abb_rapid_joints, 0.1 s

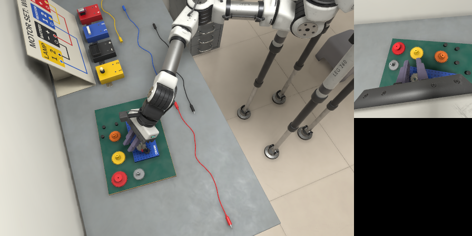R joints 42 89 -94 90 -120 56 49, 942 54 884, 64 11 -76, 15 -99 -1, 18. Torso joints 602. Base. Camera 938 431 1756, -19 -40 -89, -89 46 -2
MoveAbsJ [41.8,89.4,-93.6,89.6,-119.6,56.0,49.2], vmax, fine, tool0;
g_MoveTo 18.4;
Set_torso [602.3];
Set_base [0.0,0.0,0.0];

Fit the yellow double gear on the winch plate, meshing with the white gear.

MoveAbsJ [35.4,89.6,-93.6,80.0,-118.2,60.1,51.5], vmax, fine, tool0;
